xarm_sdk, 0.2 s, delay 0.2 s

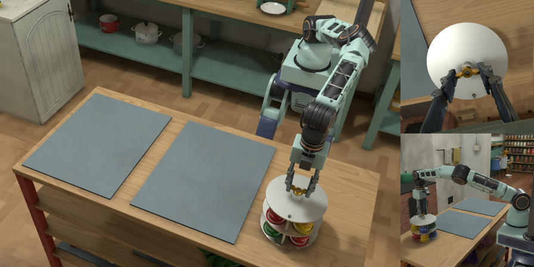R 677 115 996, 0 0 -100, -4 100 0, 46. Base. Camera 1590 157 1999, -68 -28 -68, -40 92 3
arm.set_servo_cartesian([676.6, 115.1, 996.4, -179.9, 0.0, -177.8])
arm.set_gripper_position(285)
base.move(0.0, 0.0, 0.0)

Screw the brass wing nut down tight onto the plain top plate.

arm.set_servo_cartesian([676.5, 115.6, 996.4, -179.9, 0.0, -177.3])
arm.set_gripper_position(349)
